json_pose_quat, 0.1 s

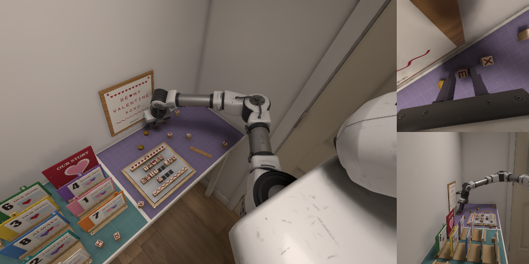R 846 30 32, 29 -1 -96, -6 -100 0, 32. Base. Camera 218 287 780, 50 -43 -75, -52 -85 14
{"arm": {"position": [0.846, 0.030, 0.032], "rotation": [0.003, 0.989, -0.032, 0.147], "gripper": 0.032}, "base": [0.000, 0.000, 0.000]}

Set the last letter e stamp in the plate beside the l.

{"arm": {"position": [0.846, 0.030, 0.025], "rotation": [0.003, 0.989, -0.031, 0.147], "gripper": 0.000}}
